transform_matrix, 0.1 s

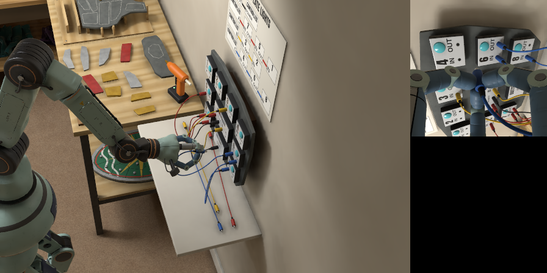R 555 -162 1155, 94 0 -34, -30 50 -81, 8, tips 0 -12 131, 12 6 132, -9 4 132. Base. Camera 168 -1186 2425, 24 63 -74, 95 -31 5
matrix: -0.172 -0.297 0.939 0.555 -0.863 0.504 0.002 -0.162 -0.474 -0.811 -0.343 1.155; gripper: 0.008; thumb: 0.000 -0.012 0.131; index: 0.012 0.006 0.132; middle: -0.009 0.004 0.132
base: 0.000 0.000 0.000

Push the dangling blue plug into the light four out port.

matrix: -0.019 -0.272 0.962 0.600 -0.949 0.307 0.068 -0.164 -0.314 -0.912 -0.264 1.155; gripper: 0.000; thumb: 0.000 0.002 0.121; index: -0.010 -0.005 0.113; middle: 0.013 -0.004 0.113
